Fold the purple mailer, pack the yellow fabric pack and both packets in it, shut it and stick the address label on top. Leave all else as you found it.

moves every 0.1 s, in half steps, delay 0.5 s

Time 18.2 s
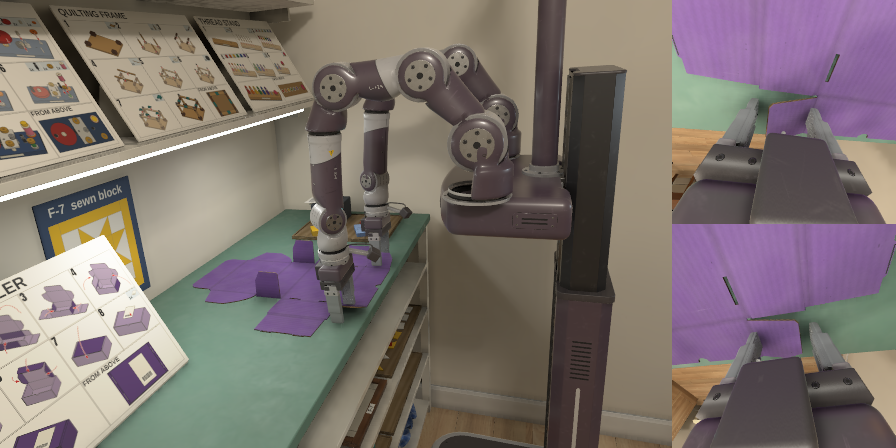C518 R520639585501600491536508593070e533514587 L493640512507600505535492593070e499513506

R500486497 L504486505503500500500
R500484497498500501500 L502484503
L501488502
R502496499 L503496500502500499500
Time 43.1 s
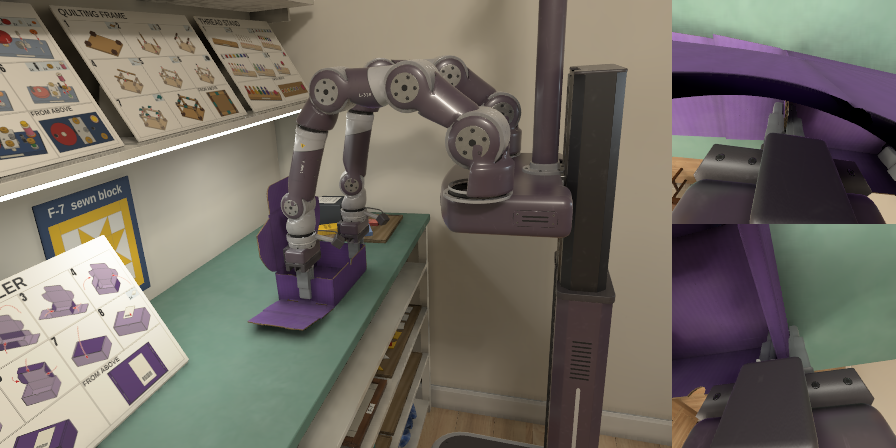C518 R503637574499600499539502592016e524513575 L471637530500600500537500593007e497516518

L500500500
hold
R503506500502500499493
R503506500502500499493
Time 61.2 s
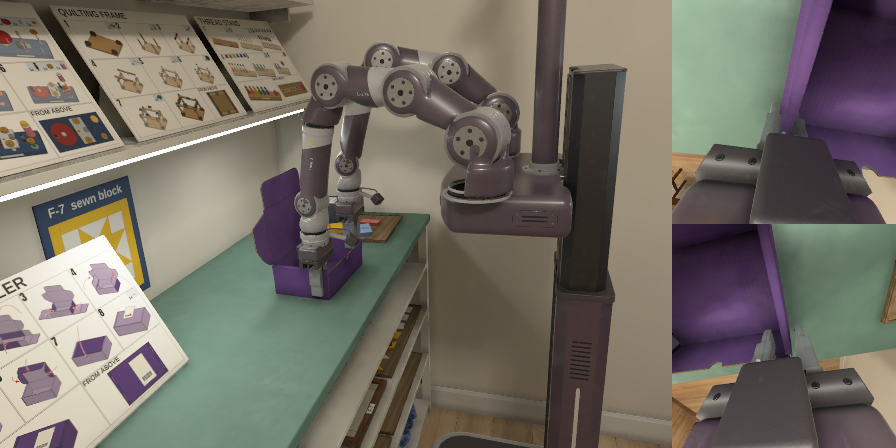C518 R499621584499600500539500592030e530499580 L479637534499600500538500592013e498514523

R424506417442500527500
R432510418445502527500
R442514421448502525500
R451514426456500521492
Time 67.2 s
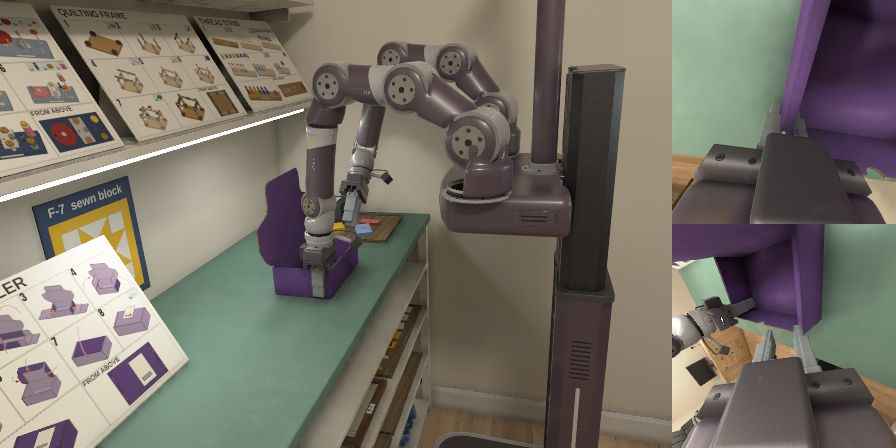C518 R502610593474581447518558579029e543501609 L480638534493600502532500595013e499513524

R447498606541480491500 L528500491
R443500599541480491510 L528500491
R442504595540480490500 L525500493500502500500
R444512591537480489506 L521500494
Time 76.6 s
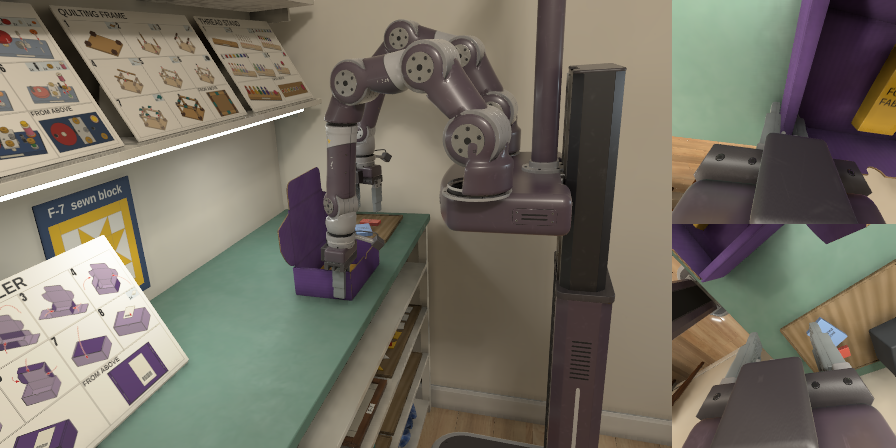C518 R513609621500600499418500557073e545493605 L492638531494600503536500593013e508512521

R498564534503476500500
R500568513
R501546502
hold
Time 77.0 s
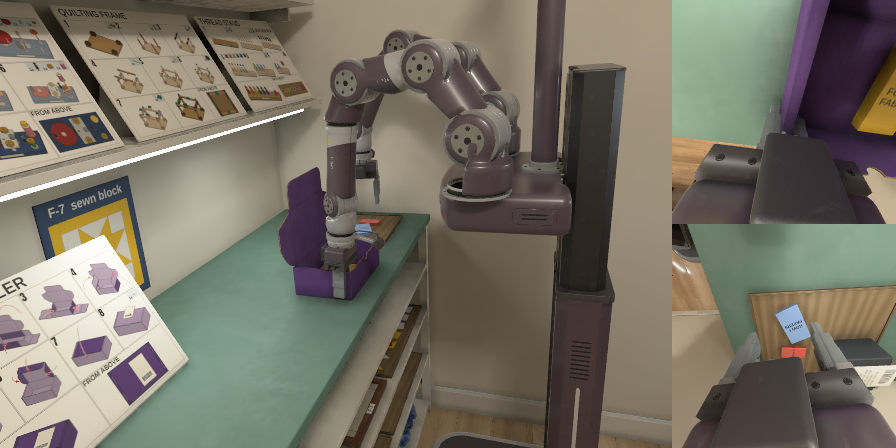C518 R512611639500600499401500515073e545498614 L492638531494600503536499593013e508512521

hold
hold
R499516498500498500500
R497532500
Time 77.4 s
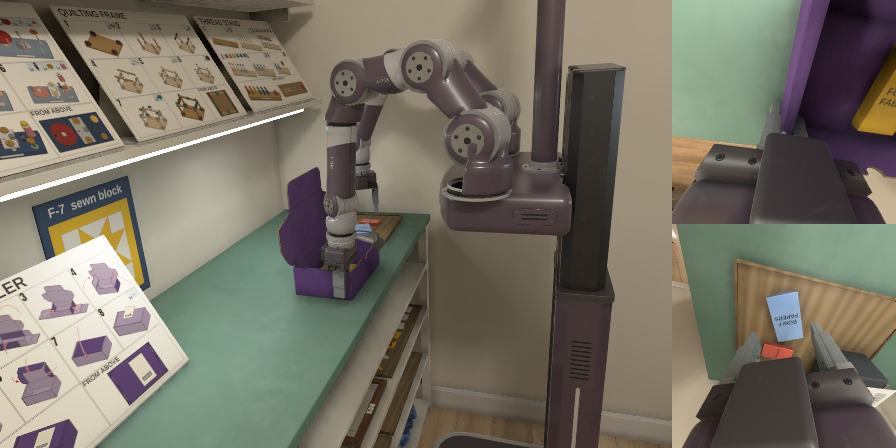C518 R512625647500600500400500494073e542511622 L492638531494600503536500593013e509512521

R497540500
R496538501
R497532500
R500524500501498502500
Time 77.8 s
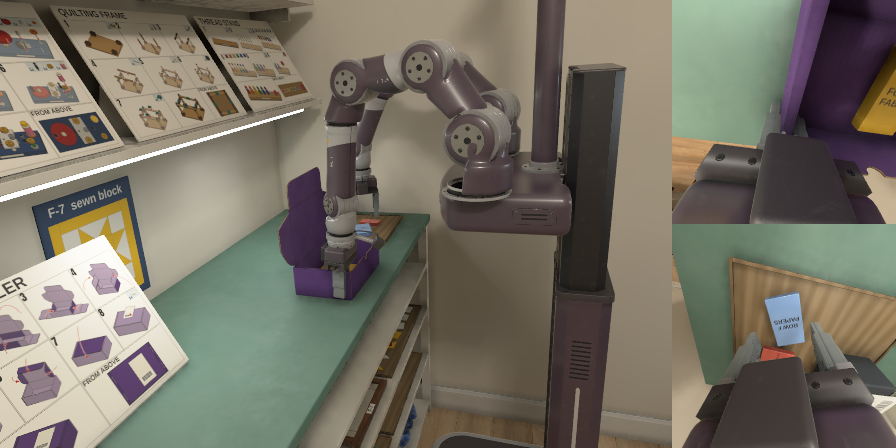C518 R511626647500600500400500495073e542512622 L492638531494600503536500593013e508512521

R500512500
hold
hold
R500498497500500500467
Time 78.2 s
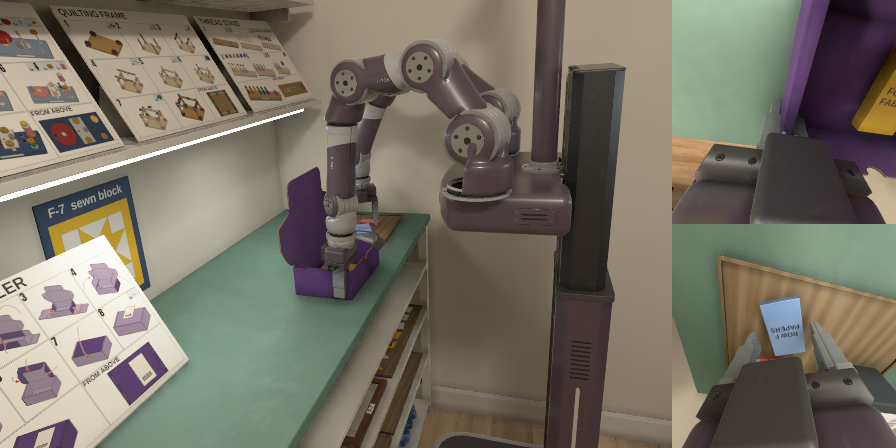C518 R510635648500600500400500494073e540520623 L492638531494600503536500593013e509512521

hold
hold
hold
hold
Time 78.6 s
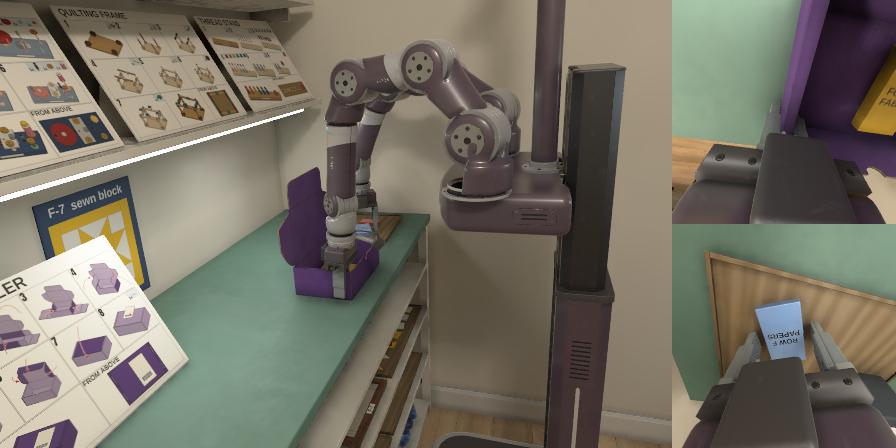C518 R510637648500600500400500493073e540521623 L492638531494600503536500593013e509512521

hold
R502480499
R502458499
R502422499
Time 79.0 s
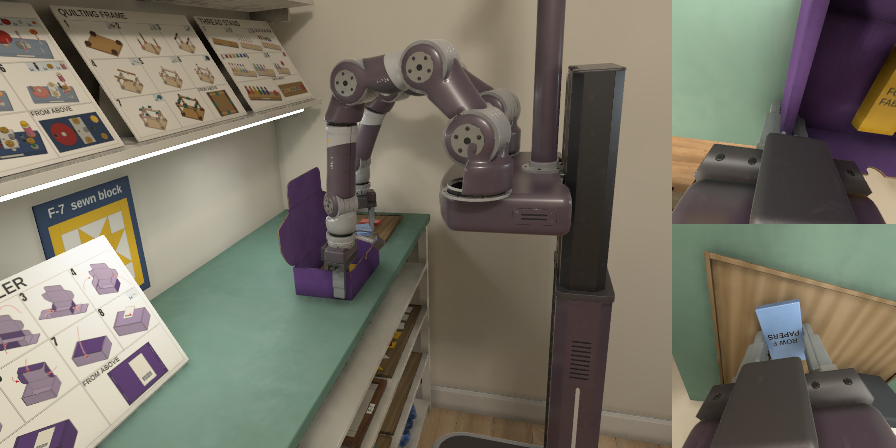C518 R510637648500600500400500493050e539521623 L492638531494600503536500593013e509512521

R501394494
R503386475499504498500
R505398448499510498500
R510428414499514498500
R512460387499518498500
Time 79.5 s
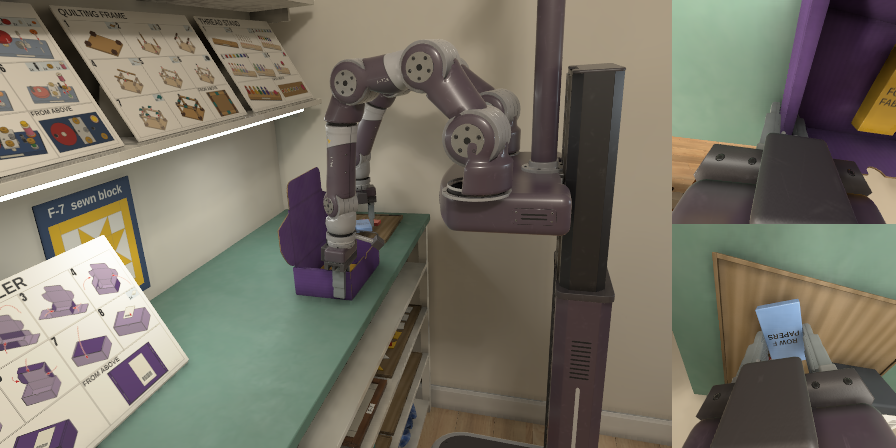C518 R510632648499600500400500493050e540518623 L492638531494600503536500593013e509512521

R514482371499520498500
R511492366499520498500
R504496366497520500500
R493498369497520500500
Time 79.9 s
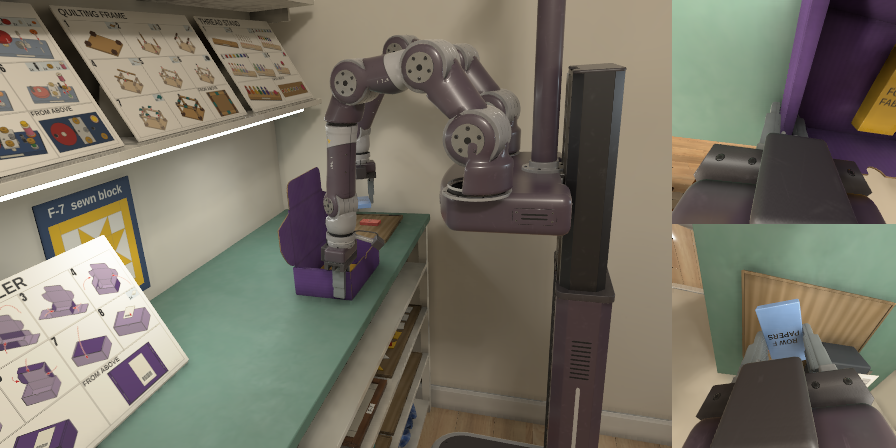C518 R511609638499600501400499499050e546496613 L492638531494600503536500593013e508512521

R480498372497520500500
R468498376497518500500
R454498384497518500500
R447500392498518501500
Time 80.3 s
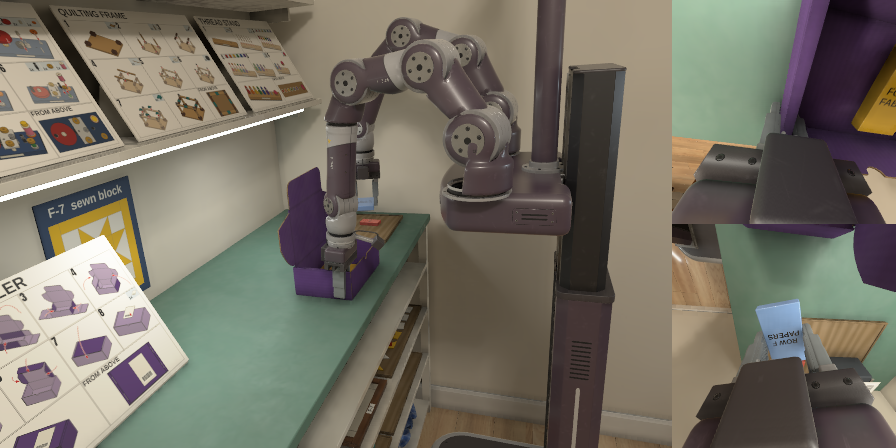C518 R513607615500600501401500512050e546490601 L492638531494600503536500593013e508512521

R443512400498516501500
R444528410498512501500
R456556436
R470578460
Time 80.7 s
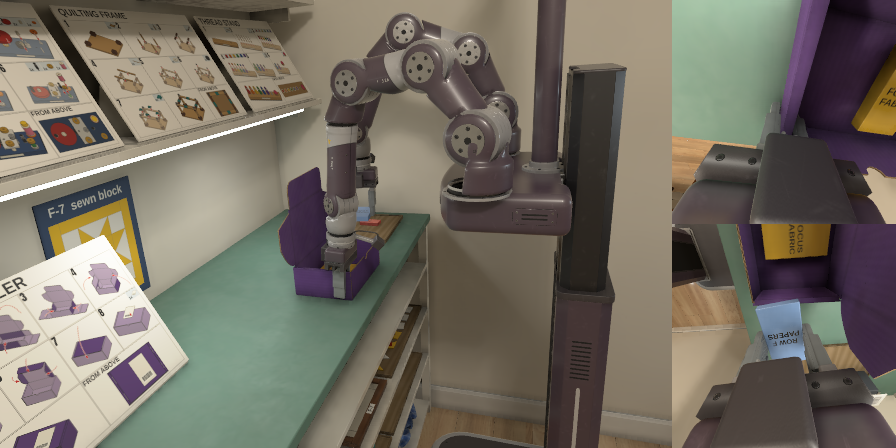C518 R506606587500600501404500527050e541489582 L492638531494600503536500593013e509512521

R484590482
R492586496
R498564501
R501542502
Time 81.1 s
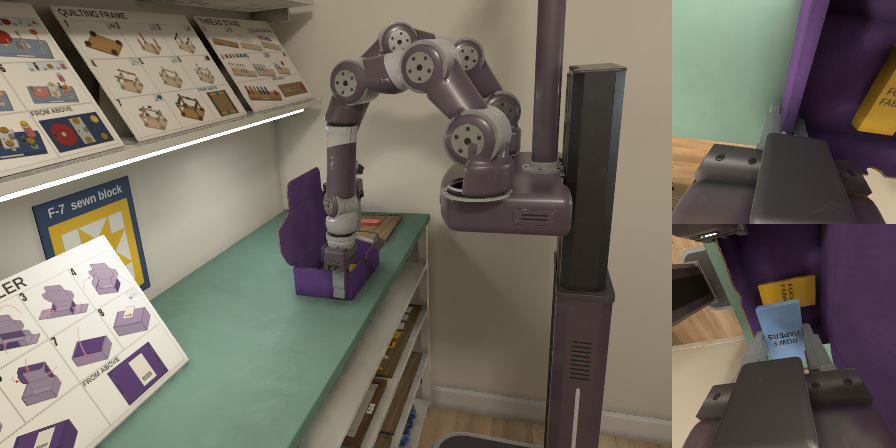C518 R495612569501600501406500535050e534497571 L492638531494600503536500593013e509512521

R503526500
R502520499
hold
hold
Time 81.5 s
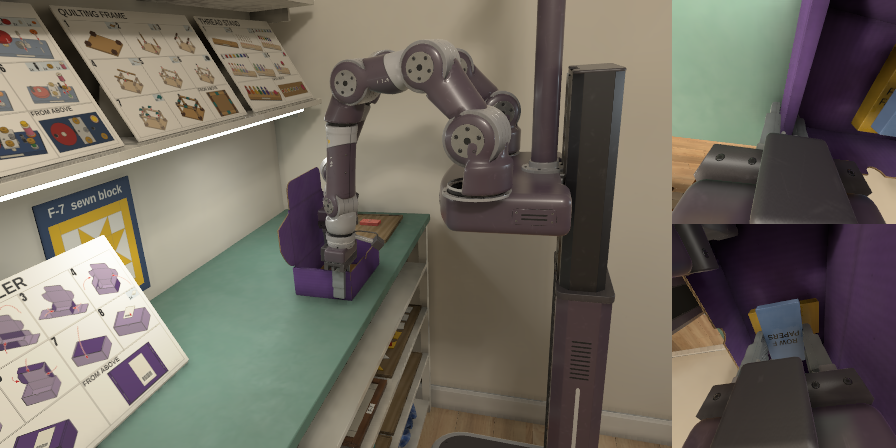C518 R492628567501600500406501535050e528509570 L492638531494600503536499593013e509512521

R503500500
hold
hold
hold
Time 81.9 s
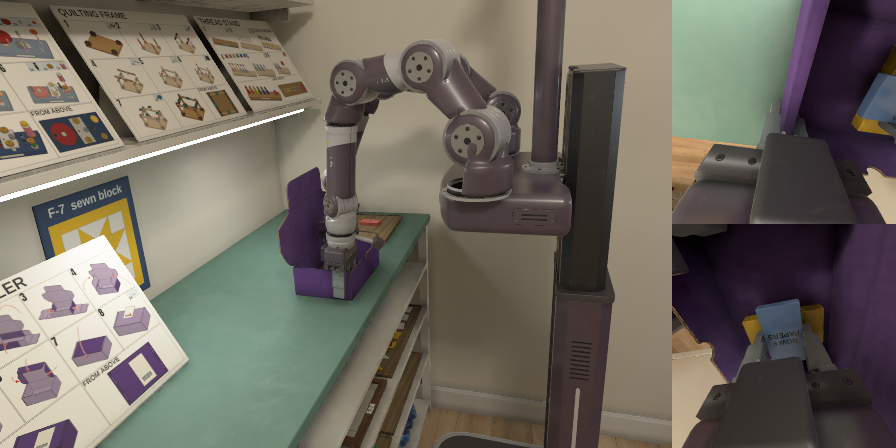C518 R492633567500600500406500535050e525515570 L492638531494600503536499593013e509512521

R503500500500500500512
hold
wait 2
R502492499
R502480499
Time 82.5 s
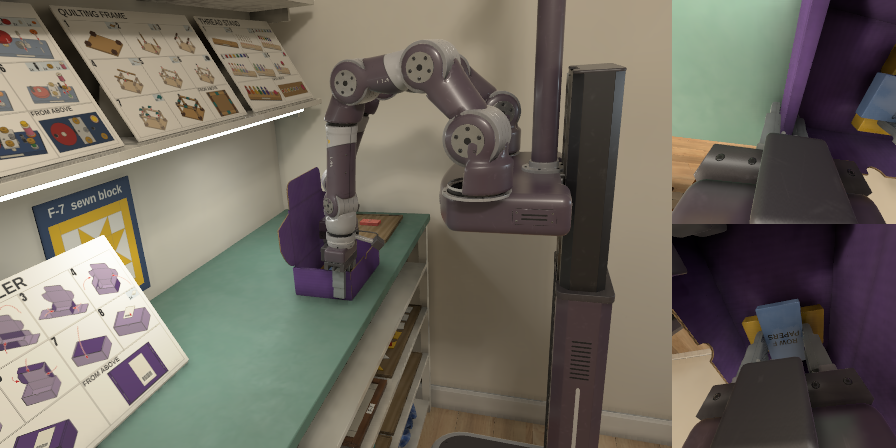C518 R492634567500600500406500535062e525515570 L492638531494600503536499593013e509512521

R506454501
R511416504
R523394517
R535394536
R548420559499506498500
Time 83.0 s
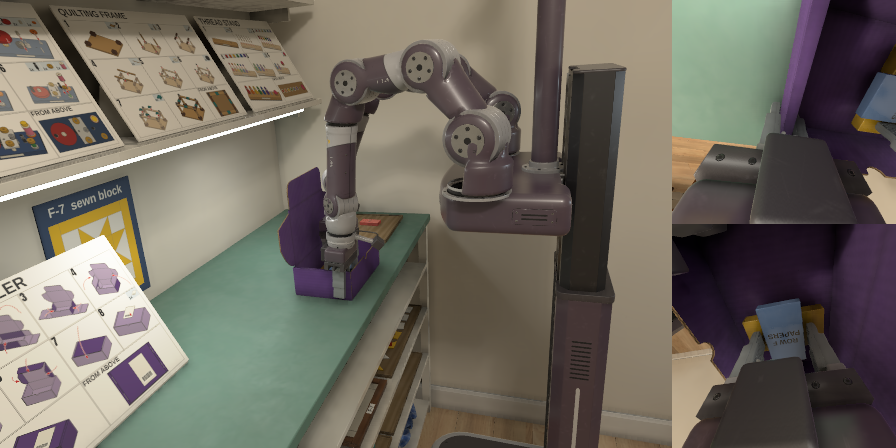C518 R492632567500600500406500535062e526514570 L492638531494600503536499593013e509512521

R559456583500516497500
R562486604500532497500
R559500613502552499500
R552506617502566499500
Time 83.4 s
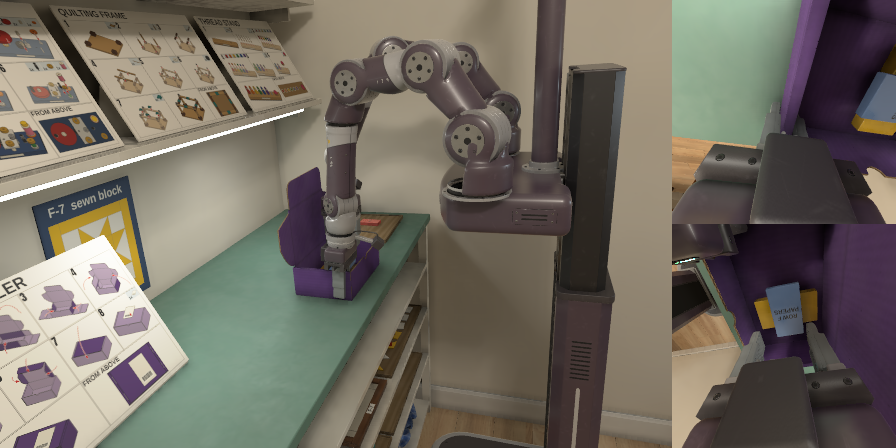C518 R495616569499600500406499535062e531502571 L492638531494600503536499593013e509512521

R541506620502570499500
R535504622502568499497
R526502623502568499500
R519502624502568499500
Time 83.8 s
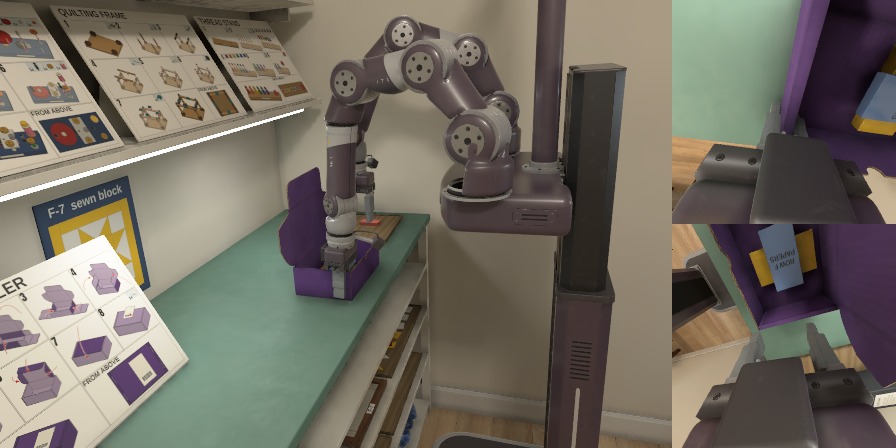C518 R508608591499600500416500555062e542490585 L492638531494600503536499593013e508512521

R515502622504566499500
R511500620504566499500
R510500618503564500500
R508504615503562500500
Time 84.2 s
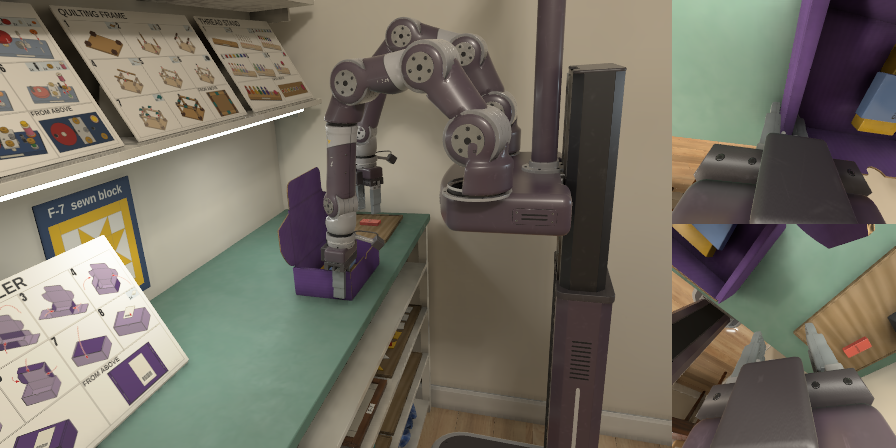C518 R515609612500600499447501585059e545490597 L492638531494600503536499593013e508512521

R508510610502560499500
R508522600502554499500
R505536589503542500500
R505554566503528500500
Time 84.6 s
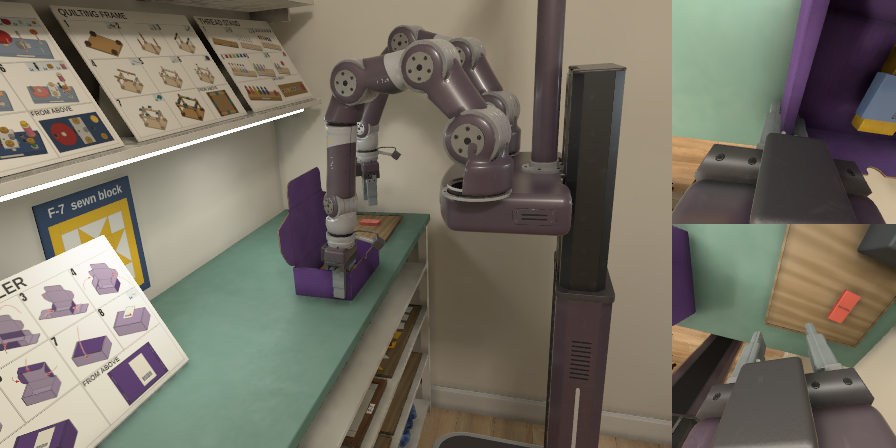C518 R517610641500600499497501600059e549496615 L492638531494600503536499593013e508512521

R504570535
R503562510503504500500
R500534500
hold
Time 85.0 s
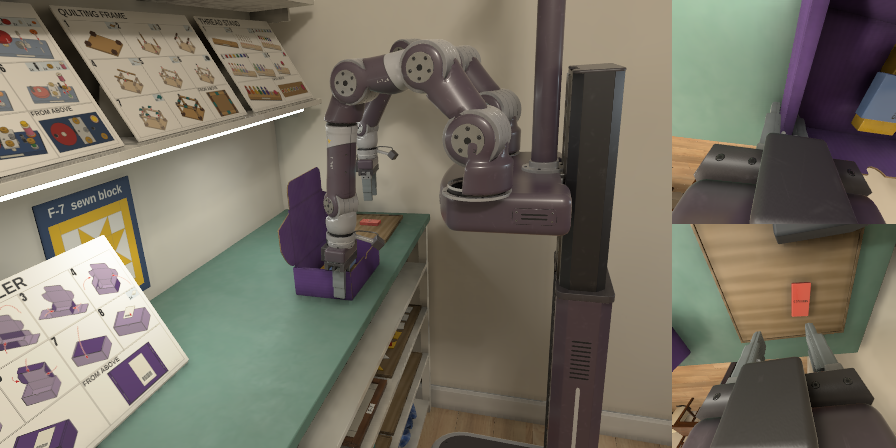C518 R519613660500600499531501595059e550503624 L492638531494600503536499593013e508512521

hold
hold
R499514498
R499530498
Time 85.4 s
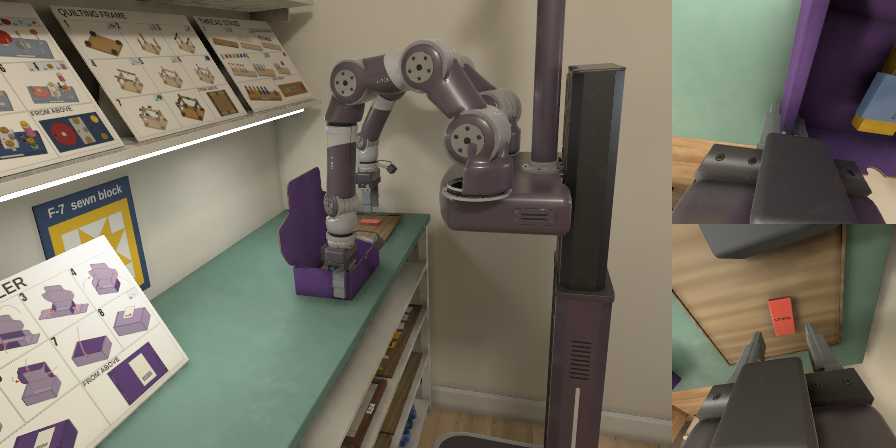C518 R519626667500600499540500592059e549516632 L492638531494600503536500593013e508512521

R499538496501502502500
R499538496
R498532497
R499524498500502500500
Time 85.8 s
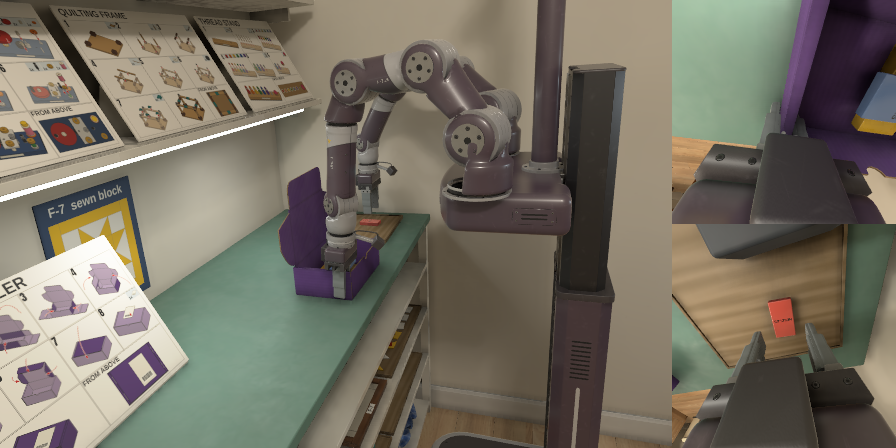C518 R519626667500600500540500592059e549516632 L492638531494600503536500593013e508512521

hold
R502502499
hold
R502498496503500500465
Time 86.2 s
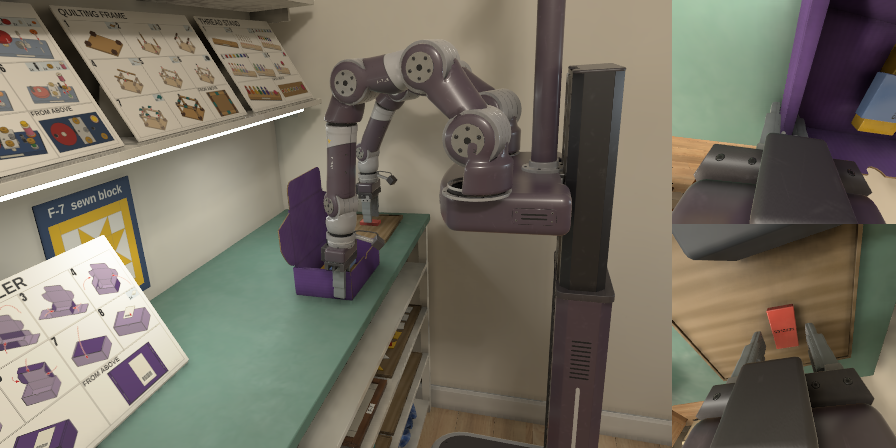C518 R518635666500600500540500591059e547524633 L492638531494600503536500593013e508512521

hold
R500496497500500500500
hold
hold
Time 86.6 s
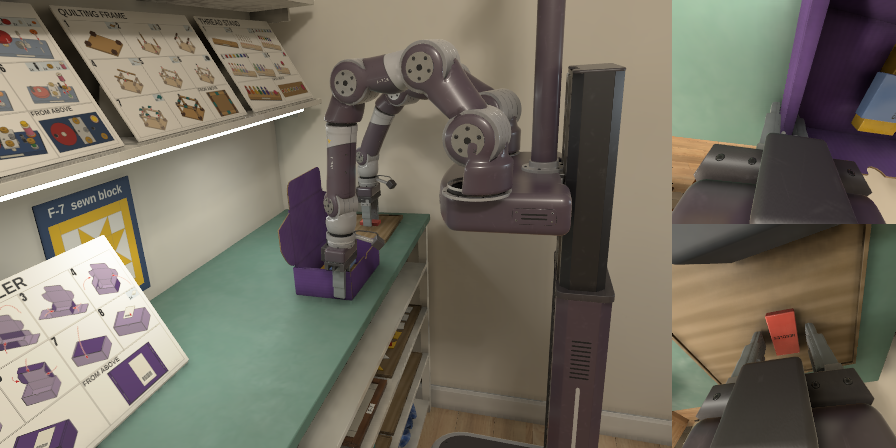C518 R518637667500600500541500591059e547526633 L492638531494600503536500593013e508512521

hold
hold
hold
R500480497
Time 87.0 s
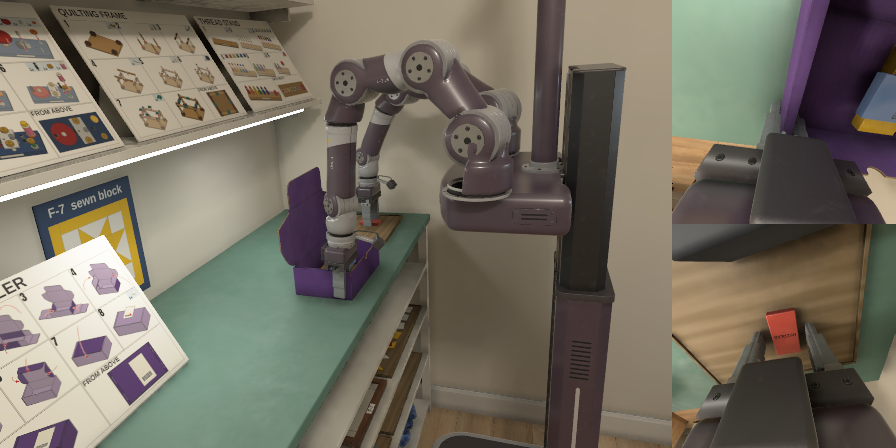C518 R518637666500600500541500591038e547525633 L492638531494600503536500593013e508512521

R502458499
R502420499
R501394492
R498388468
R499402440
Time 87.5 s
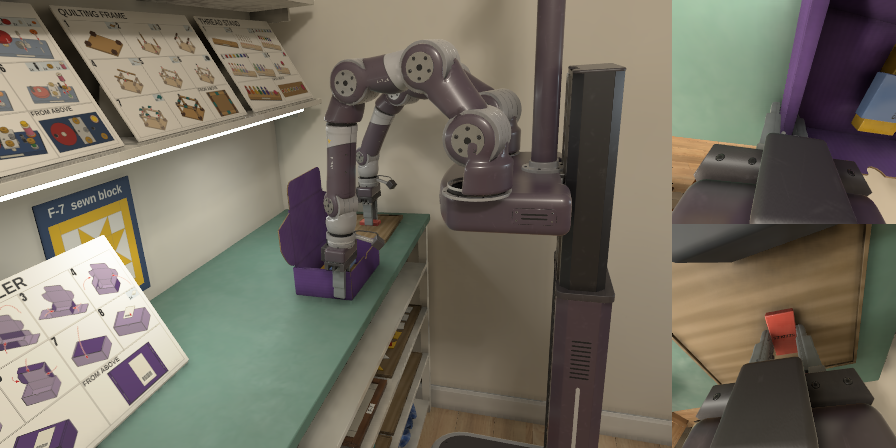C518 R518636666500600500541500591034e547524633 L492638531494600503536500593013e509512521

R497432407499498498500
R494460381499496498500
R494482366
R494490364497498500500
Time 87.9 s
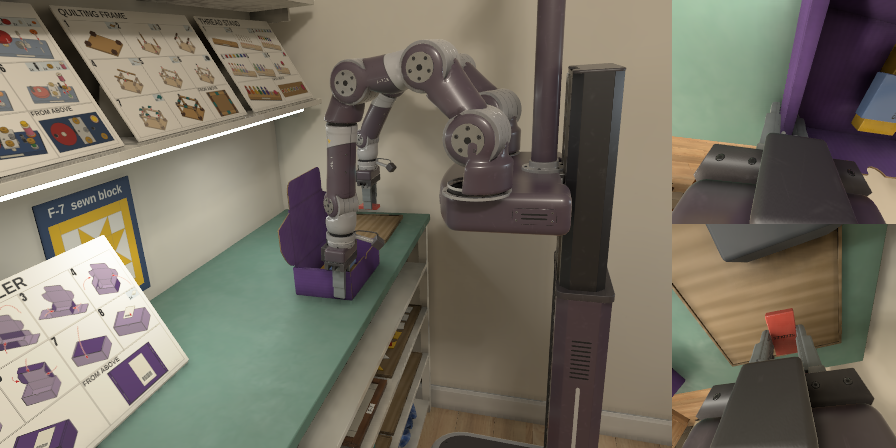C518 R518620666499600501541499591034e549513630 L492638531494600503536500593013e508512521

R491496363497498500500
R488498363497496500500
R484498364
R479498367
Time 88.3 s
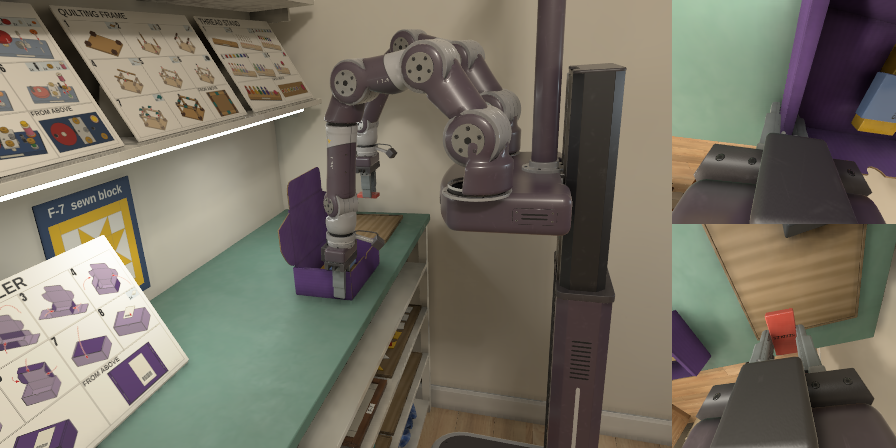C518 R517607642499600502540498592034e550494614 L492638531494600503536500593013e508512521

R473498372498498501500
R465498376498496501500
R456498383
R448498389
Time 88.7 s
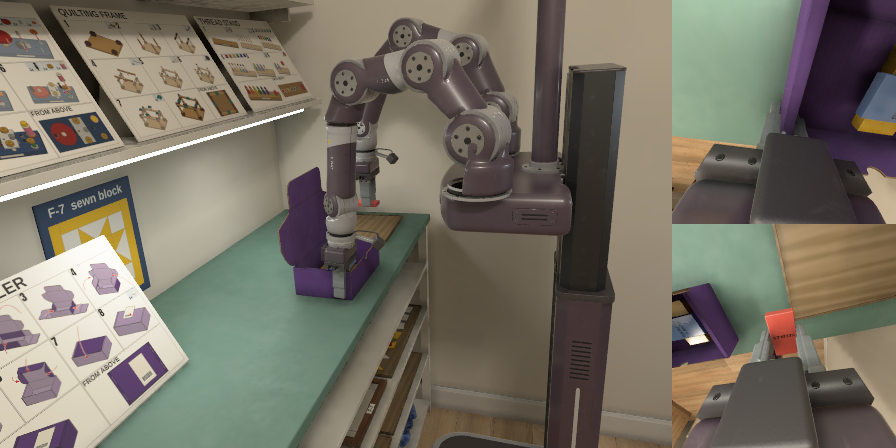C518 R515607618500600502538499592034e548490603 L492638531494600503536500593013e508512521

R444506397
R444518407498498501500
R451544426
R461568449
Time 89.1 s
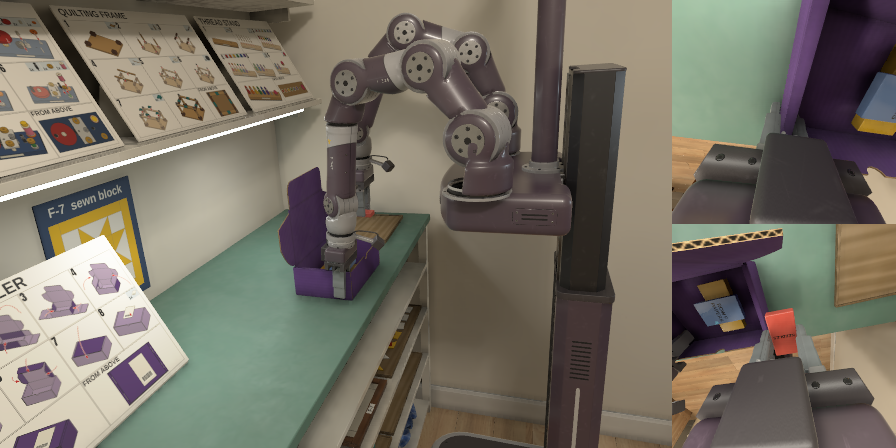C518 R507606589500600502537498593034e542489583 L492638531494600503536500593013e509512521

R475584474
R487584493
R497564500
R500542500
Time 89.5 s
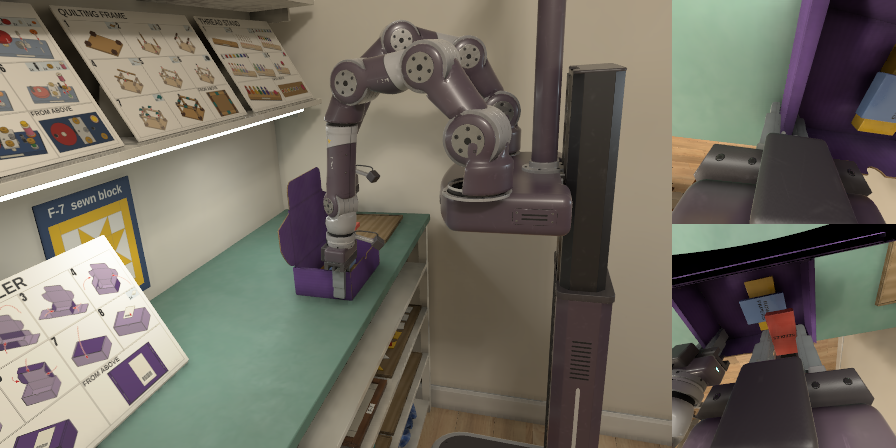C518 R496609572500600502536498593034e537493574 L492638531494600503536500593013e509512521

R503526500
R503518500
R503510500
R503508500500500500500
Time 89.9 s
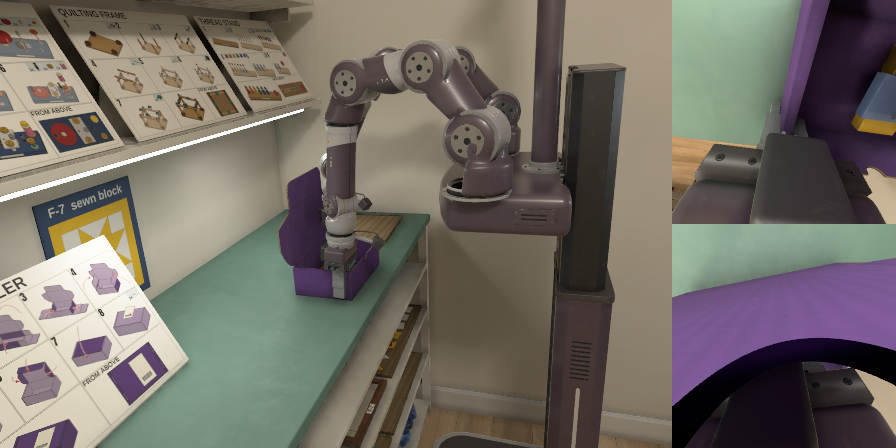C518 R491627567500600501536499593034e528510570 L492638531494600503536499593013e509512521

hold
hold
R500498500500500500500
hold
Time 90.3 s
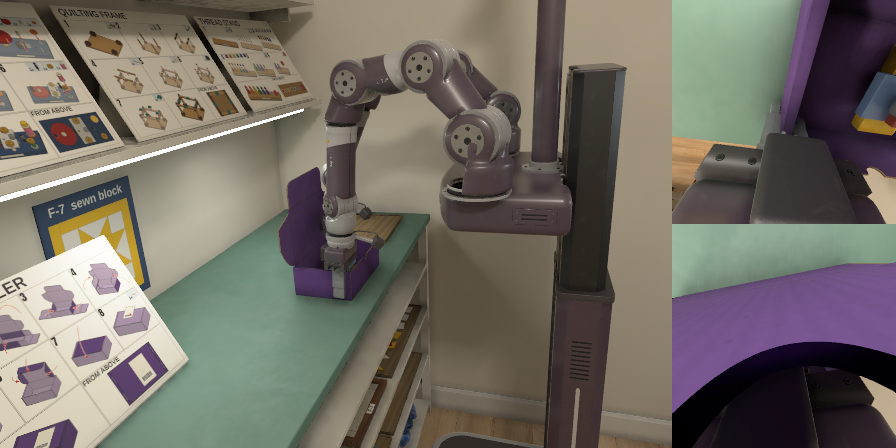C518 R491630567499600501536500593034e527512570 L492638531494600503536499593013e508512521

hold
R503500500
R503500500500500500512
hold
hold
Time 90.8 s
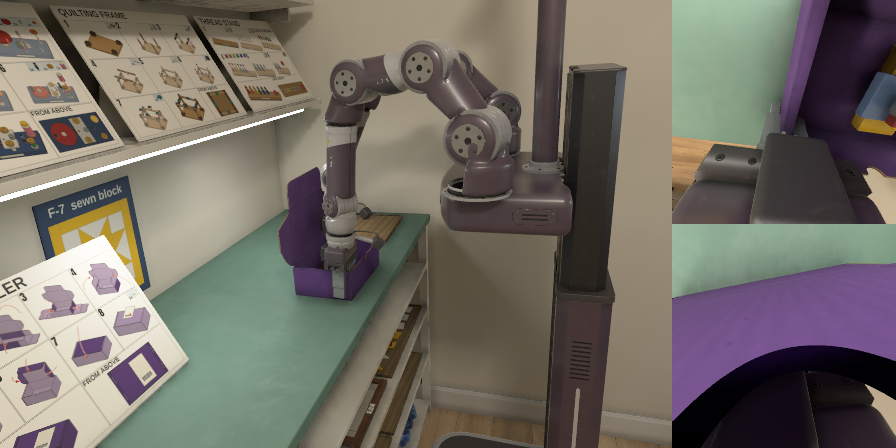C518 R491630567500600500536500593034e527513570 L492638531494600503536499593013e508512521

hold
hold
R502492499
R503484500
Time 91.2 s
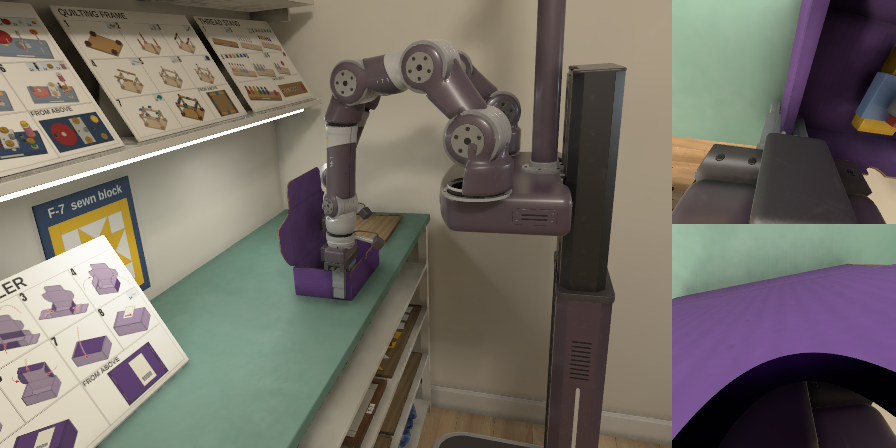C518 R491630567500600500536500593046e527513570 L492638531494600503536499593013e508512521

R507448502
R512408506501500502491
R515380516502500503500
R517376529502500506488
R516374533504500509500
R509372528506500511488
